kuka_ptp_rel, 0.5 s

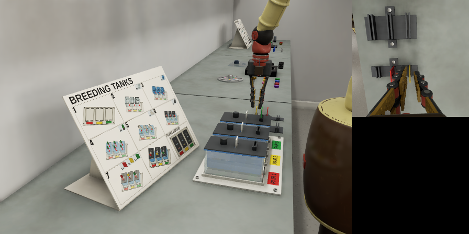R joints 43 10 40 101 1 29 -133, 380 -324 65, 0 1 -100, 100 -1 0, 16. Torso joints 277. Base. Camera 315 1013 479, 28 -90 -34, -95 -30 -1

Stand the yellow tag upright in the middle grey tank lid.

PTP_REL {A1 -0.04, A2 1.44, A3 0.85, A4 -0.67, A5 0.05, A6 -1.65, A7 -0.02}
